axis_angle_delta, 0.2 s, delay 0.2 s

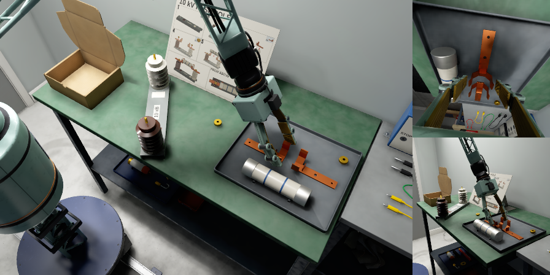R 549 -723 57, 0 -53 -85, 100 0 0, 90. Base. Camera -73 -871 918, 49 35 -80, 55 -83 -3

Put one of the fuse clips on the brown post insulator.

position: 0.0 0.0 0.1; rotation: -0.11 -0.12 0.99 0.6; gripper: 5.5
base: 0.0 0.0 0.0
